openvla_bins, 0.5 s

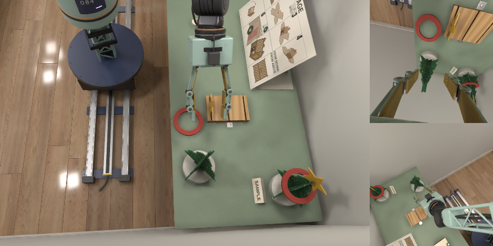R 77 -32 904, 2 91 41, 99 -7 12, 89. Base. Camera 1042, 8 -34 -94

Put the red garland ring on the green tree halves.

111 124 166 132 110 77 168 128 128 128
